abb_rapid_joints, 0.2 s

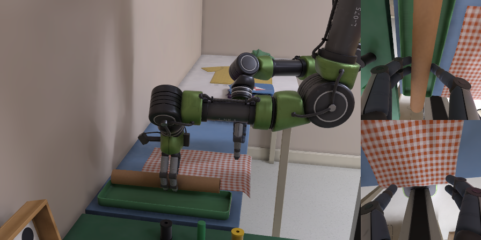R joints -26 -18 110 36 -77 112, 318 -34 857, 0 -1 -100, 2 -100 1, 100, tips 0 -59 146, 12 58 147, -12 58 146. L joints 9 1 91 40 -97 85, 467 209 849, 0 0 -100, 1 -100 0, 33, tips 0 25 145, 12 -25 146, -12 -25 146. Torso joints 729. Base. Camera 260 1140 1365, 19 -92 -34, -98 -20 1
T_ROB_R: MoveAbsJ [-26.5,-17.6,110.5,35.9,-76.5,111.8], vmax, fine, tool0;
T_ROB_R: g_MoveTo 99.5;
T_ROB_R: Set_thumb [0.0,-58.8,145.8];
T_ROB_R: Set_index [11.5,57.8,146.5];
T_ROB_R: Set_middle [-11.5,57.9,146.5];
T_ROB_L: MoveAbsJ [8.7,1.2,91.0,39.9,-96.9,85.2], vmax, fine, tool0;
T_ROB_L: g_MoveTo 32.9;
T_ROB_L: Set_thumb [0.0,25.4,145.0];
T_ROB_L: Set_index [11.5,-24.7,146.4];
T_ROB_L: Set_middle [-11.5,-24.6,146.3];
Set_torso [729.1];
Set_base [0.0,0.0,0.0];

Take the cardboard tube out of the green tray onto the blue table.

T_ROB_R: MoveAbsJ [-26.8,-17.9,110.8,35.4,-77.0,110.4], vmax, fine, tool0;
T_ROB_R: g_MoveTo 98.3;
T_ROB_R: Set_thumb [0.0,-57.1,145.8];
T_ROB_R: Set_index [11.5,55.6,146.5];
T_ROB_R: Set_middle [-11.5,55.6,146.4];
T_ROB_L: MoveAbsJ [7.8,1.2,91.2,39.5,-97.6,84.2], vmax, fine, tool0;
T_ROB_L: g_MoveTo 17.9;
T_ROB_L: Set_thumb [0.0,15.2,141.7];
T_ROB_L: Set_index [11.5,-15.9,143.8];
T_ROB_L: Set_middle [-11.5,-15.2,143.8];
Set_base [0.1,-0.1,0.0];
